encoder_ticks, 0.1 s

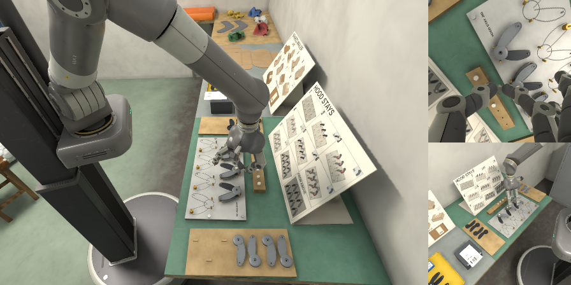R joints 56 37 38 112 -46 50 -143, 513 -212 899, 0 1 -100, -66 75 1, 7, tips 0 -16 176, 30 100 174, 0 14 178, -30 101 174. Torso joints 771. Base. Camera 307 -674 1485, 16 71 -68, 96 -27 -6
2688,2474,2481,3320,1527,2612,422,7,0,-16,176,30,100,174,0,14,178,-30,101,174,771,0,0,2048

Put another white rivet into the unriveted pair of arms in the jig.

2712,2463,2448,3347,1549,2579,502,0,0,-12,174,30,100,174,0,7,175,-30,101,174,771,0,0,2048
